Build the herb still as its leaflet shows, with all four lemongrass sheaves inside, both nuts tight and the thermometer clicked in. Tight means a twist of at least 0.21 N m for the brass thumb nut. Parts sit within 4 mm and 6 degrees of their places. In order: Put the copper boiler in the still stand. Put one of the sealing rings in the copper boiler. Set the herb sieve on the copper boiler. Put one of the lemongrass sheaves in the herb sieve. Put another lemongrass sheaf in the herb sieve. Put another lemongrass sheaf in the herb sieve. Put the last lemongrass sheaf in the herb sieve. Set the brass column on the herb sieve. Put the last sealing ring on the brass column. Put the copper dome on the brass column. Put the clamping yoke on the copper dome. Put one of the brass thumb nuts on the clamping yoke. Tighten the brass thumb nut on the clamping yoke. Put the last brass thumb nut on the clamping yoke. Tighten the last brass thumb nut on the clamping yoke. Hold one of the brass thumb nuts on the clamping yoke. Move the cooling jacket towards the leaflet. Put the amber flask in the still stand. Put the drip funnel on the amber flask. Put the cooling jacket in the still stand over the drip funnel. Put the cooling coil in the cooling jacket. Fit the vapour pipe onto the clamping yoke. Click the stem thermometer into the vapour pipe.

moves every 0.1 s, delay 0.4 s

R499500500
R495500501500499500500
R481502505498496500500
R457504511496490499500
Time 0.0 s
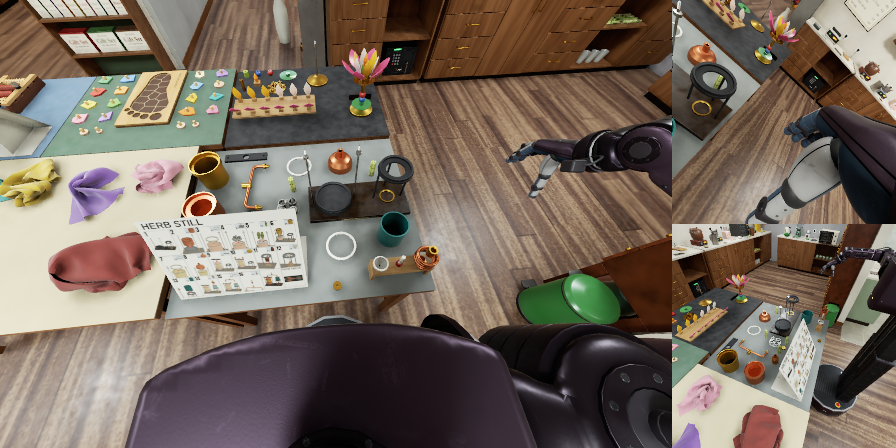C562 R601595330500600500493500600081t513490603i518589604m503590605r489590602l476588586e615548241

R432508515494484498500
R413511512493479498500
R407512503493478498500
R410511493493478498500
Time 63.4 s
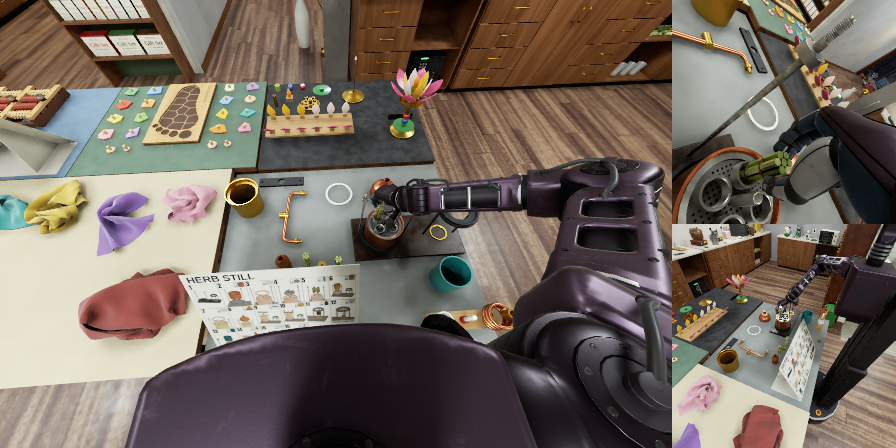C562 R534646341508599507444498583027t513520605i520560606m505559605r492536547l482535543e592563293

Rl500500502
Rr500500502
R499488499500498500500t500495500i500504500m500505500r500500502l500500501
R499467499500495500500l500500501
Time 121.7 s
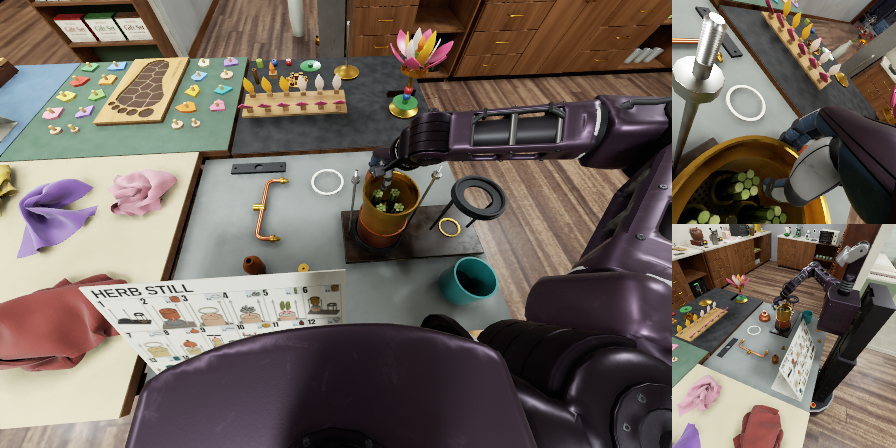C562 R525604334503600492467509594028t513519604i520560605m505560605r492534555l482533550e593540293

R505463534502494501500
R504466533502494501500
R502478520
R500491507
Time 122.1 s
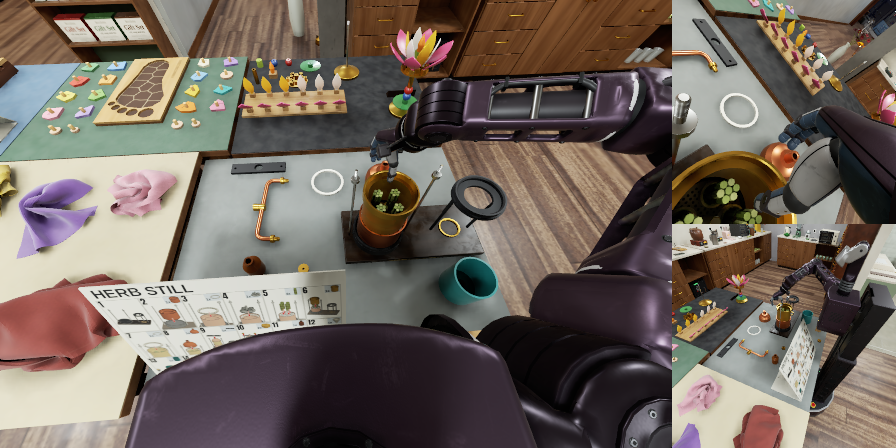C562 R526590338503600493466508594061t513503604i520576605m505576605r492534556l482533550e593532292

hold
hold
hold
hold
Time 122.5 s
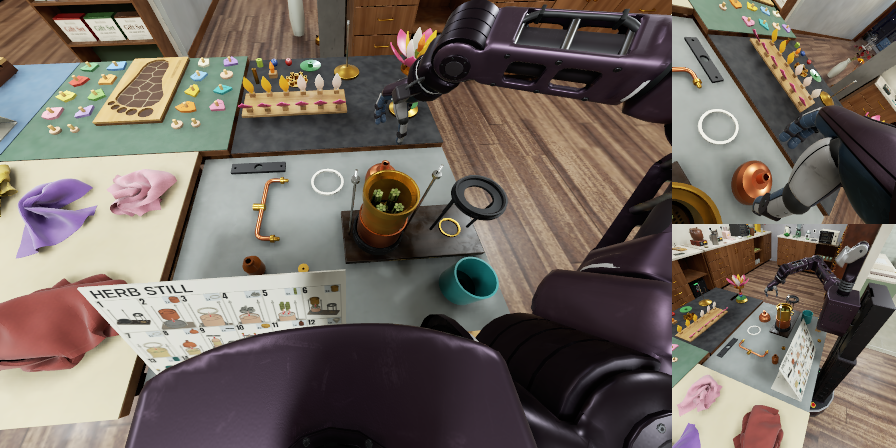C562 R527579349502600494459506591062t513502604i520576605m505576605r492534556l482533550e592528292

R499501499
hold
hold
R499500499
hold
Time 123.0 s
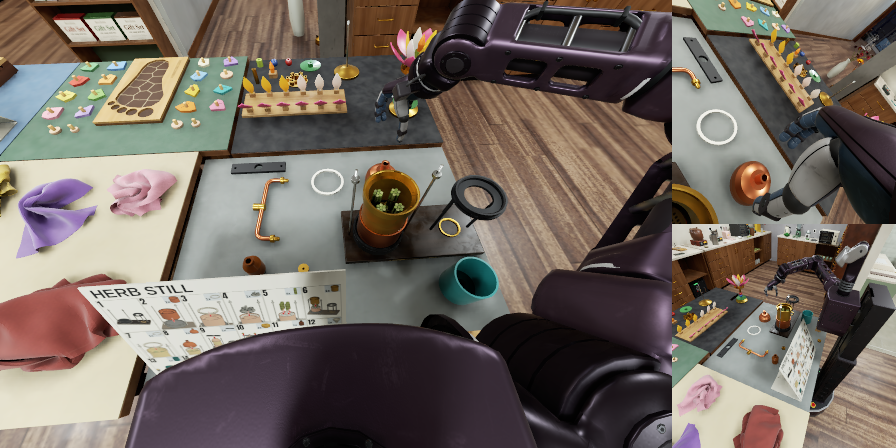C562 R527579349502600495459506591062t513502604i520576605m505576605r492534556l482533550e592529292

hold
B499500505
B496500518
B492499536
B489498551
B487498560
B487499562
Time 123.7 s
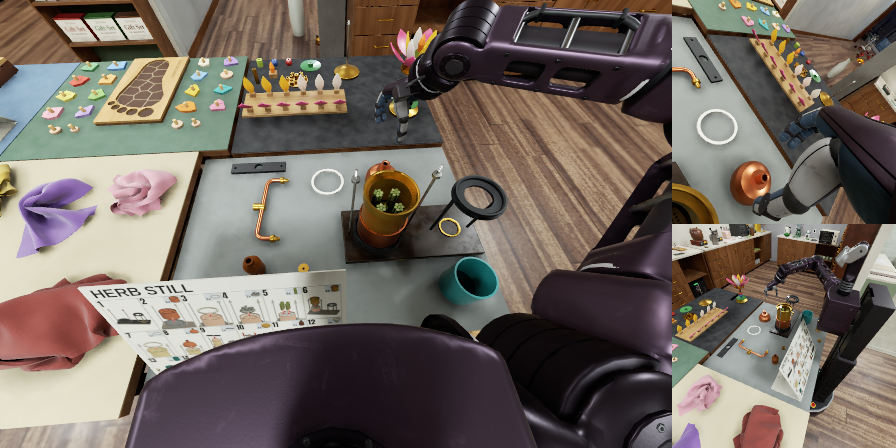C562 R528579349502600495459506591062t513502604i520576605m505576605r492534556l482533550e592529292

B488499556
B491499542
B494499525
hold
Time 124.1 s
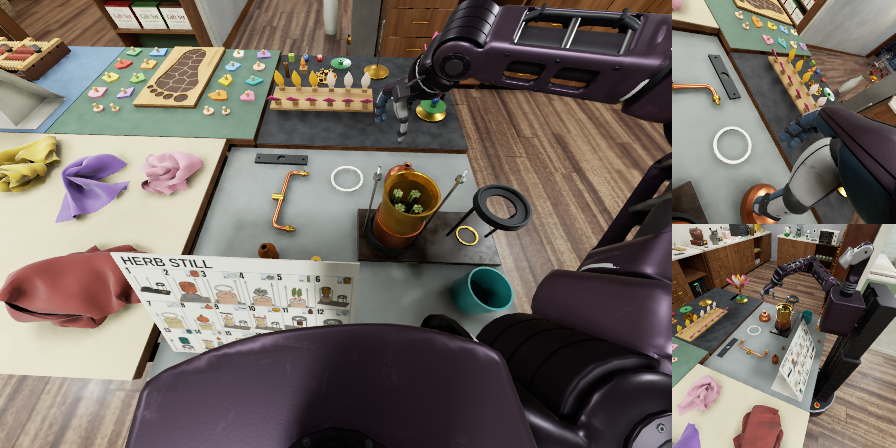C562 R527579349502600495459506591062t513502604i520576605m505576605r492534556l482533550e590529293

hold
hold
hold
hold
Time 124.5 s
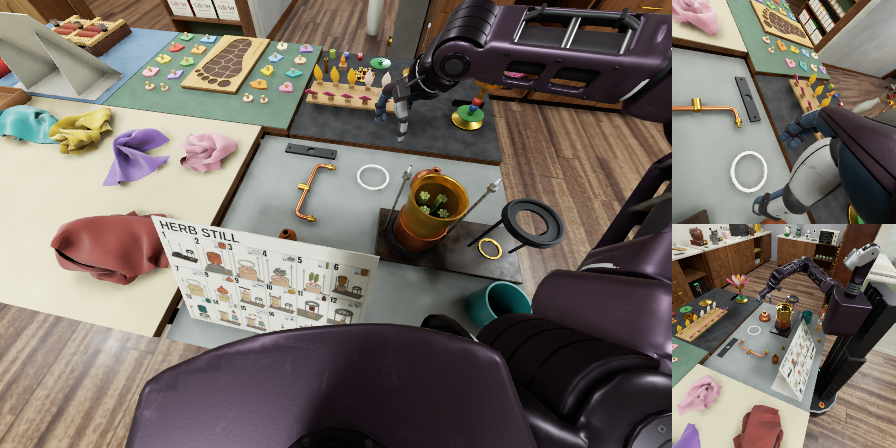C562 R528579349502600495459506591062t513502604i520576605m505576605r492534556l482533550e592529292

hold
R499499499
R499494499e501495499
R499486499e501487500
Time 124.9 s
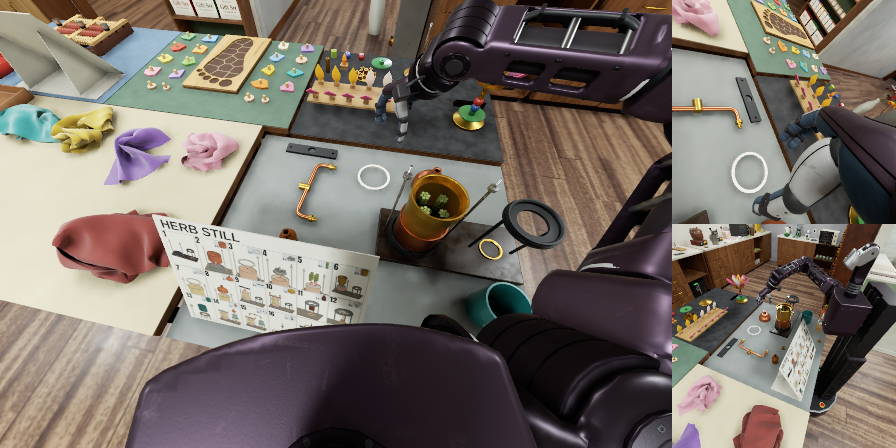C562 R528579349502600495459506591062t513502604i520576605m505576605r492534556l482533550e592529292

R499479499e501479500
R499477499e500477500
R499480499e500480500
R499486499e500487500
hold
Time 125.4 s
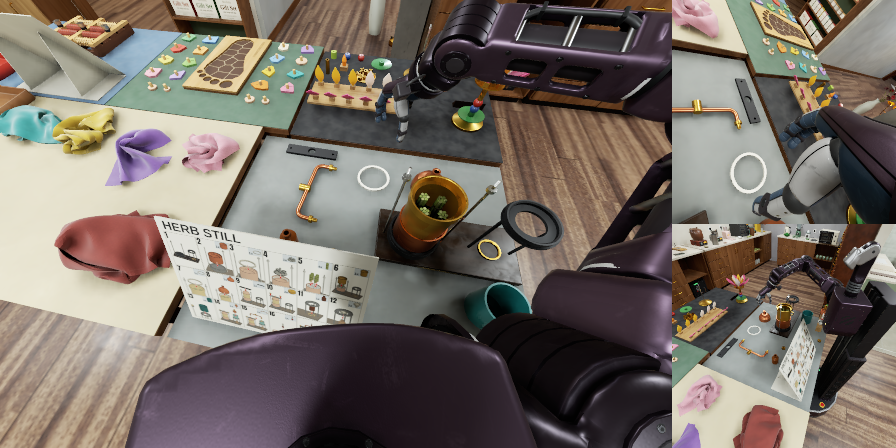C562 R527579349502600495459506591062t513502604i520576605m505576605r492534556l482533550e592529292

hold
hold
hold
hold
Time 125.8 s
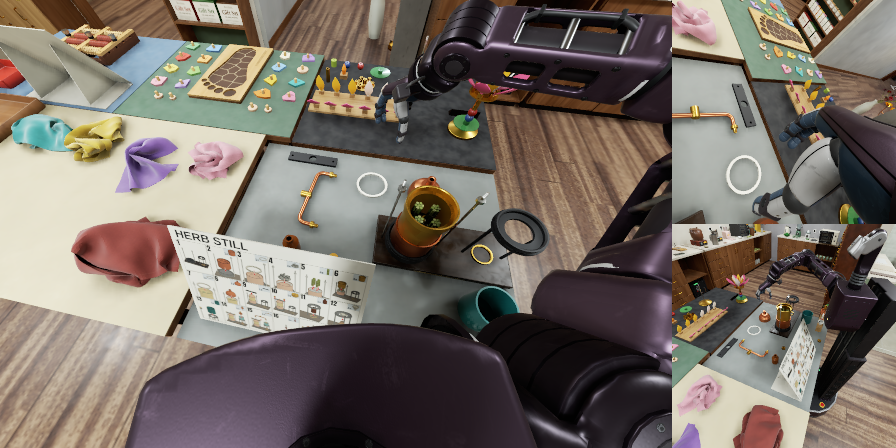C562 R528579349502600495459506591062t513502604i520576605m505576605r492534556l482533550e592529292

Re498490498
Re495478496
Re492474496
Re490473496
Re489472495
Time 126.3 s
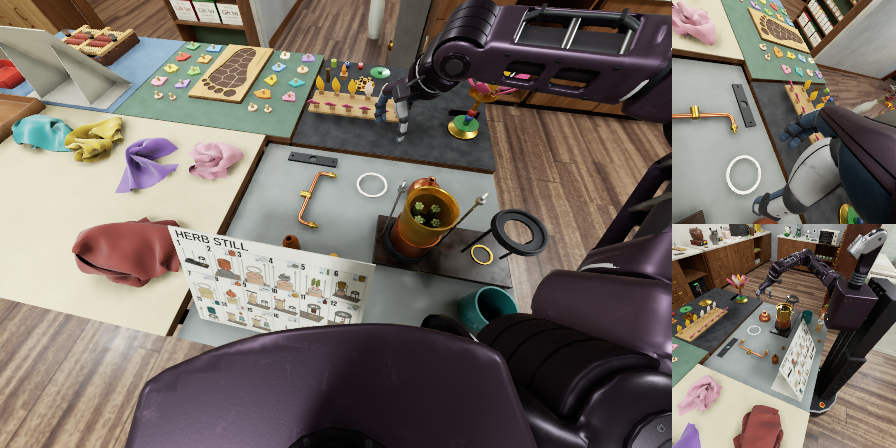C562 R528579349502600495459506591062t513502604i520576605m505576605r492534556l482533550e592529292

Re486472496
Re484472496
Re483474496
hold
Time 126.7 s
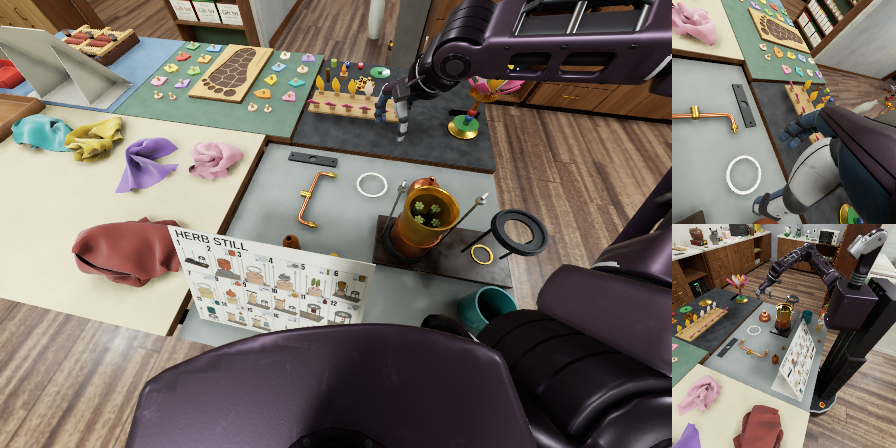C562 R527579349502600495459506591062t513502604i520576605m505576605r492534556l482533550e589519290

hold
hold
R501522508500503500500e501517512
R501543516501506500500e503537523
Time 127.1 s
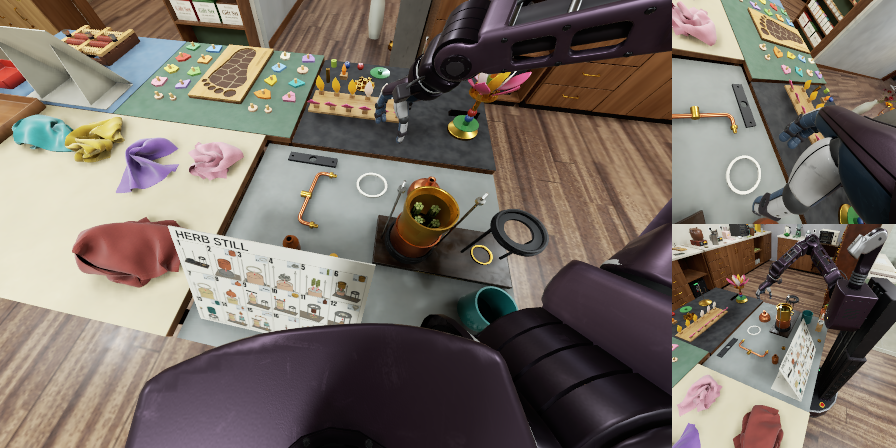C562 R528579349502600495459506591062t513502604i520576605m505576605r492534556l482533550e582508289

R502554521501508500500e505550526
R503553522502508500500e505554522
R503553521502508500500e503555518
R503552520502508501500e499554515
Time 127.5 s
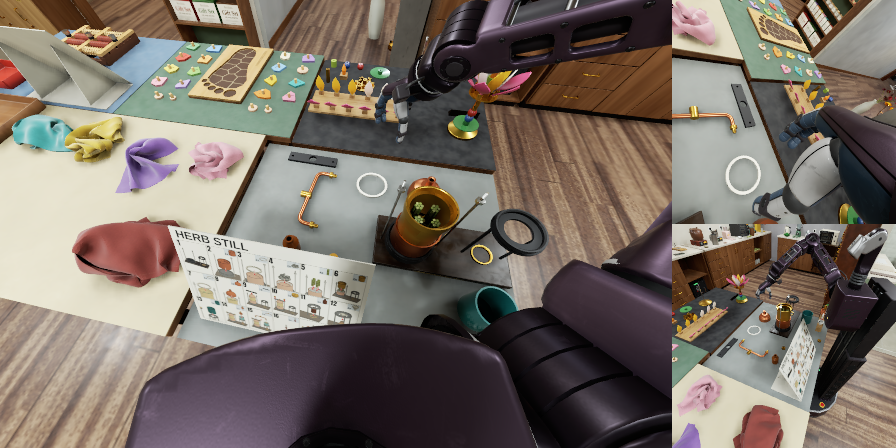C562 R528582350502600495461506592062t513502604i520576605m505576605r492534556l482533550e582509291

R503553520502508501500e494549513
R503554520503508500500
R503553520503508500500
R503553520502508500500
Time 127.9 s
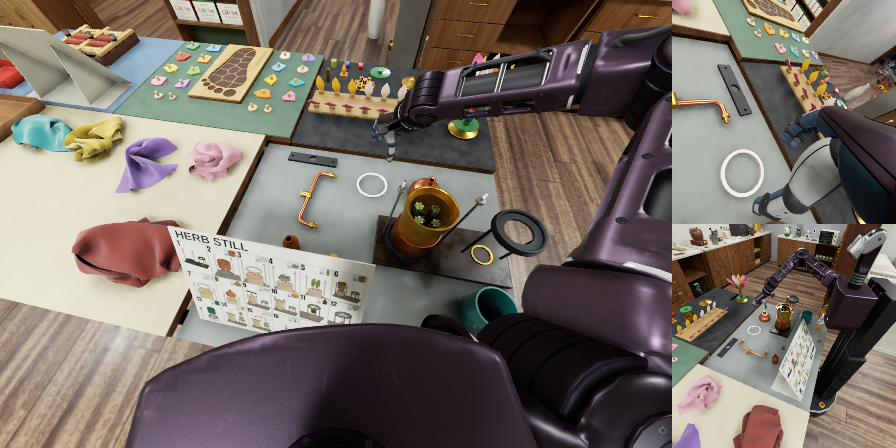C562 R529607360501600496472505596062t513502604i520576605m505576605r492534556l482533550e582535302

R503552520502507500500e475536510
R503549518502507500500
R502544514502506500500
R501536510502504500500
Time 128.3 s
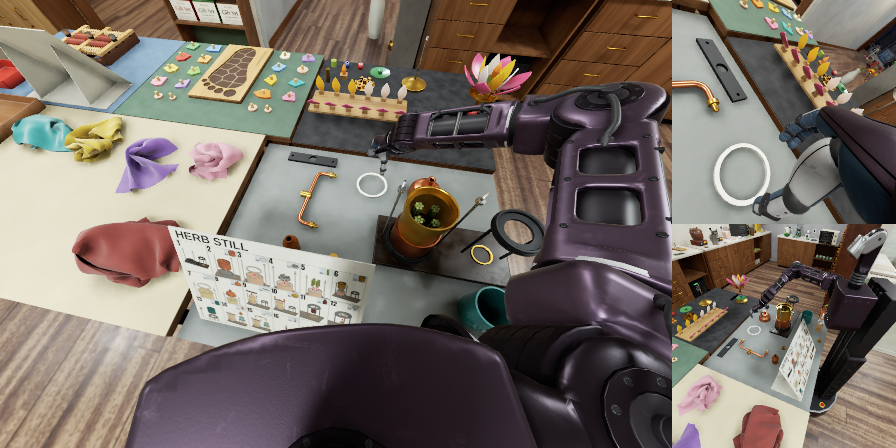C562 R531626368501600498482502598062t513502604i520576605m505576605r492534556l482533550e578548306

R500521505502502500500
hold
hold
hold
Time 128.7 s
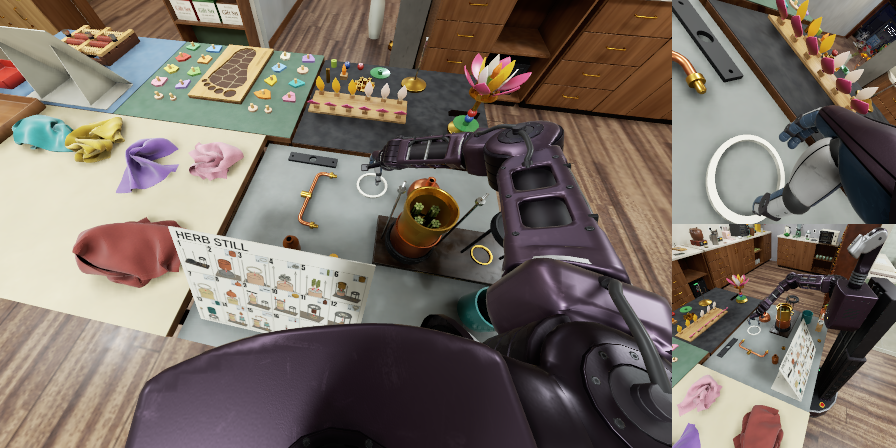C562 R532649376500600499492501600062t513502604i520576605m505576605r492534556l482533550e565566309

hold
hold
hold
R500499500
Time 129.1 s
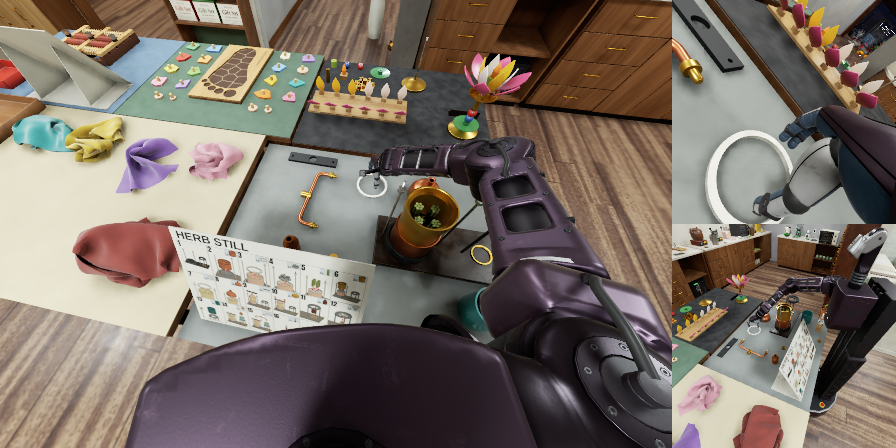C562 R532653377500600500493500600062t513502604i520576605m505576605r492534556l482533550e564568309

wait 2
R499499499
hold
R499504498
R498513497
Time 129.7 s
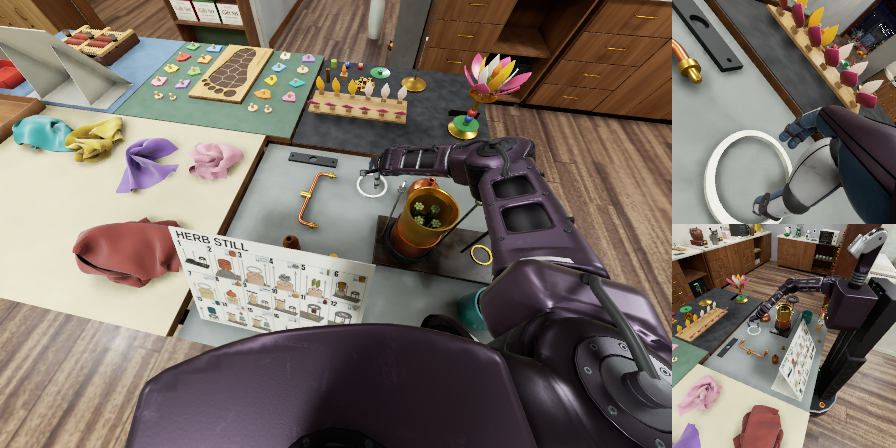C562 R532653377500600500493500600062t513502604i520576605m505576605r492534556l482533550e564568309

R497519497
R498519498
R499514499
R499510499
R498505500
R499503499
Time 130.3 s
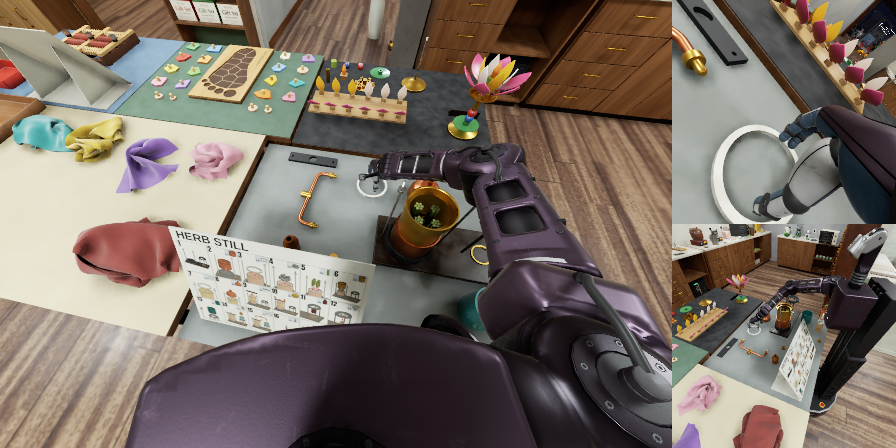C562 R532658376500600500493500600062t513502604i520576605m505576605r492534556l482533550e562572308

hold
R500500499
hold
Rt500491500i500507501m500511501
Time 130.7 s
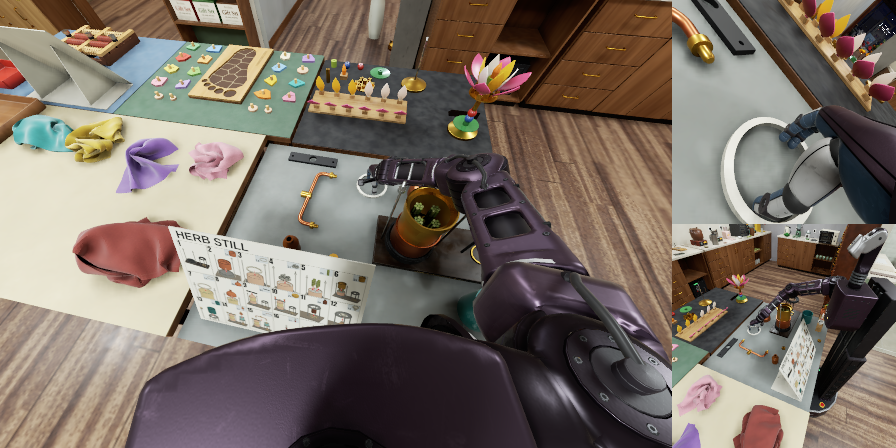C562 R532662377500600500493500600062t513502604i520576605m505576605r492534556l482533550e560576308

Rm500513500
Ri500507499m500514500
Rt500494499m500512499
Rt500492498i501505498m500512499
Rt501490498i501504499m500513499
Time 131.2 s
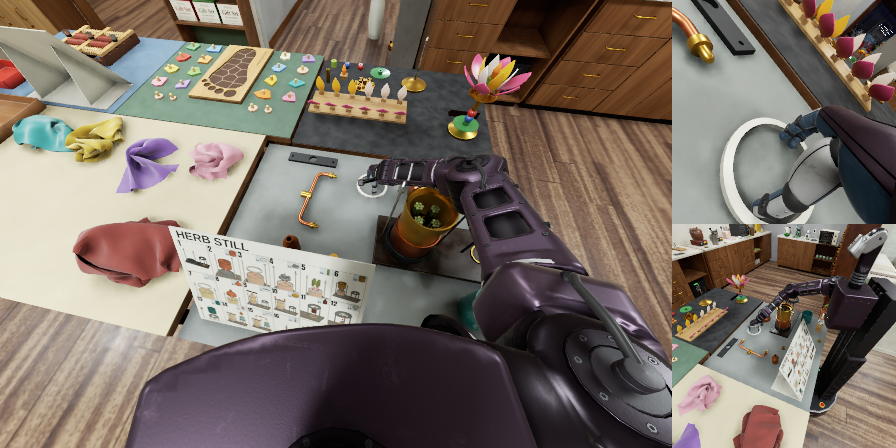C562 R532662377500600501493499600070t512498605i520582607m505580606r492534556l482533550e560576308

Rt501489497m500513498
Rt501488497m500514498
Rt501486496
Rt501485495i500504498m500514497
Rt501483495i500504498m499515497
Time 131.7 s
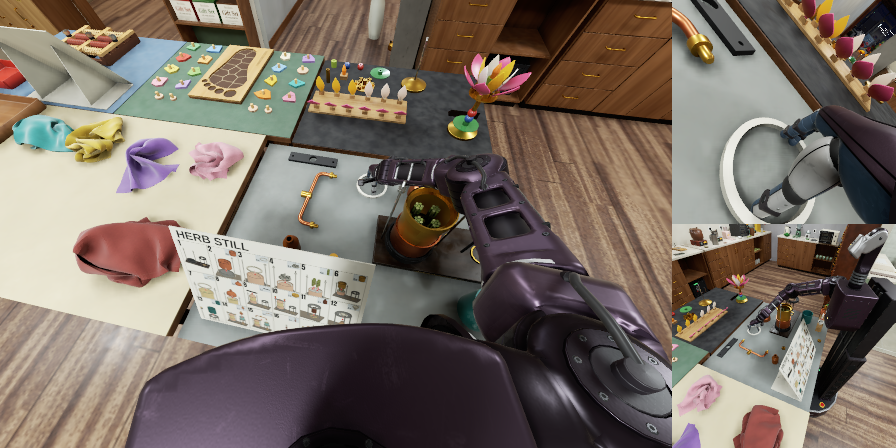C562 R532662377500600501493499600071t512500606i520583606m505582606r492534556l482533550e560576308

Rt501482495i500504498
R500499499t501481494i500505498m499516497
R500495499t501481493i500506497m499517496
R500488499t501480493i501506497m499518496
R499479499t502480493i501508496e509482505
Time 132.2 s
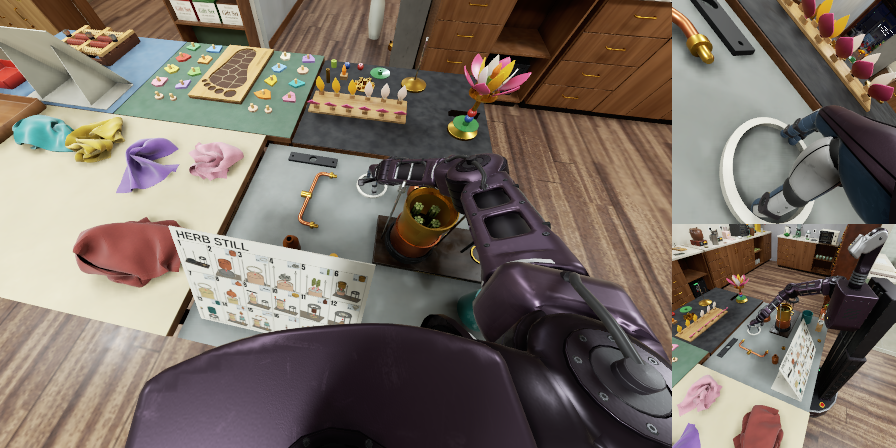C562 R532662377500600501493499600071t512500606i520583606m506582606r492534556l482533550e560576308

R498480498t501480493i501510495m499519495
R499488499i501512494
Ri502513493m499519495
Rt500479493i502513493m499519495
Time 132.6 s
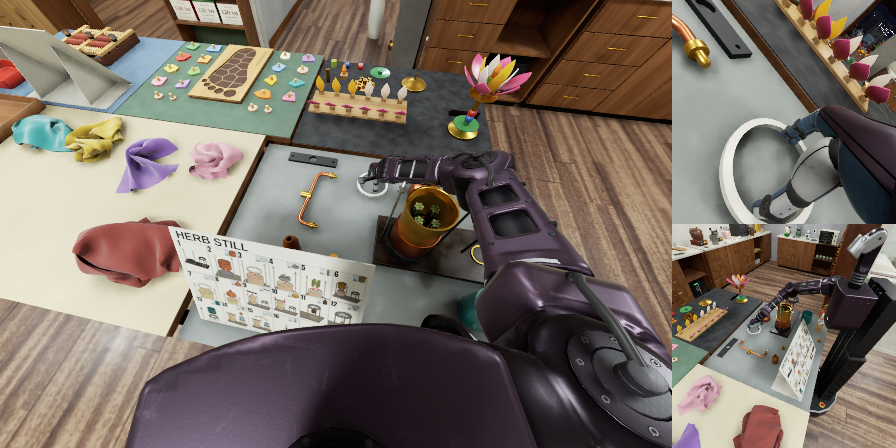C562 R532658377500600501493499600071t512499605i519583606m505582606r492534556l482533550e562572308

Rt504478493i502511495
Rt500478493i502509497m499518495
R499491495t499474491i502512497m499522494
R499471487500497500500t501472490i501512498m499523494
